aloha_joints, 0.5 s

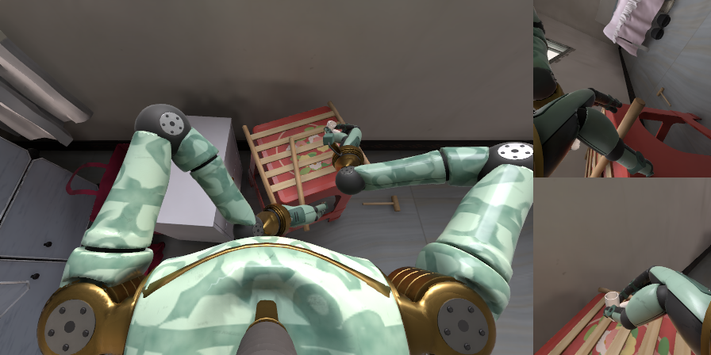R joints 100 46 47 130 7 86 9, 458 -176 500, 74 39 -55, 49 -87 4, 5, tips 19 25 104, 13 50 104, 5 37 53. L joints 101 -6 49 133 2 63 -86, 250 -94 435, 38 -17 -91, -14 96 -23, 81, tips 13 10 103, 18 -89 104, 3 -90 105. Torso joints 247. Head 0 66. Camera 113 -2 964, 40 0 -92, 0 -100 0
[1.770, -0.098, 0.850, 2.330, 0.039, 1.102, -1.504, 1.00, 0.013, 0.010, 0.103, 0.018, -0.089, 0.104, 0.003, -0.090, 0.105, 1.749, 0.803, 0.825, 2.273, 0.122, 1.493, 0.153, 0.07, 0.019, 0.025, 0.104, 0.013, 0.050, 0.104, 0.005, 0.037, 0.053, 0.247, 0.000, 1.152]

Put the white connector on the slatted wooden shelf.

[1.537, 0.070, 0.828, 2.384, -0.252, 1.249, -1.329, 1.00, 0.013, 0.010, 0.103, 0.018, -0.089, 0.105, 0.003, -0.090, 0.105, 1.748, 0.803, 0.824, 2.273, 0.121, 1.494, 0.154, 0.00, 0.017, 0.062, 0.084, 0.022, 0.013, 0.076, 0.005, 0.037, 0.053, 0.247, 0.000, 1.152]
